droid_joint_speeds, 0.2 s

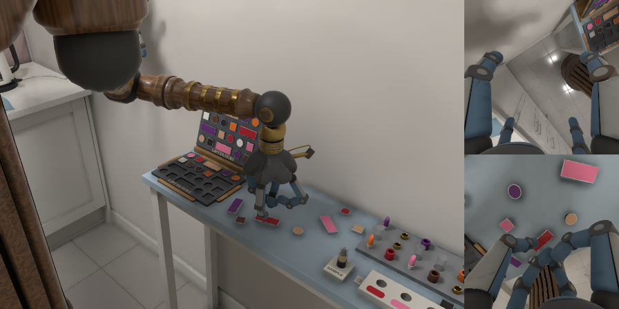R joints -45 65 110 133 122 93 -93, 422 -396 51, 0 0 -100, -100 -4 0, 25, tips 0 -22 178, 34 0 132, 0 22 179, 17 0 149. L joints 54 99 -87 110 -80 90 -34, 642 257 329, 0 0 -100, 0 -100 0, 195, tips 0 110 179, 110 0 179, 0 -110 179, -110 0 179. Torso joints 417. Base. Camera -353 -693 709, 76 39 -52, 46 -89 0

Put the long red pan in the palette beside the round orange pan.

[-0.03, -0.05, 0.12, -0.08, 0.11, -0.09, 0.02, 0.87, 0.000, 0.000, 0.000, 0.000, 0.000, 0.000, 0.000, 0.000, 0.000, 0.000, 0.000, 0.000, 0.00, 0.00, 0.00, 0.00, 0.00, 0.00, 0.00, 0.00, 0.000, 0.000, 0.000, 0.000, 0.000, 0.000, 0.000, 0.000, 0.000, 0.000, 0.000, 0.000, 0.000, 0.000, 0.000, 0.00]
